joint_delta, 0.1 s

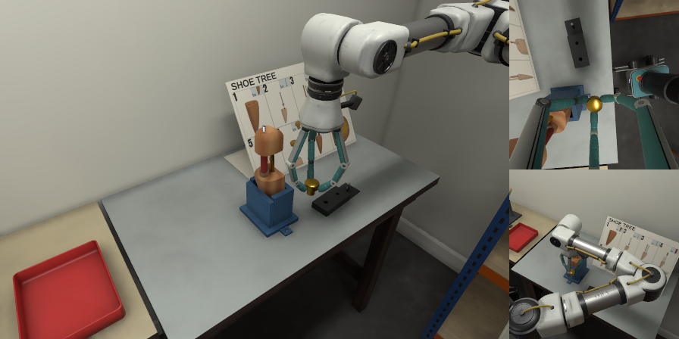R joints 103 51 -90 138 97 -90 -52, 435 -136 151, 0 0 -100, -75 66 0, 26, tips 0 -19 199, 17 10 199, -17 10 199. Torso joints 277. Base. Camera 112 298 577, 61 -52 -59, -65 -76 -1

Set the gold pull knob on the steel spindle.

R552493559482597449309485t500510497i484490494m515492495 B500500500
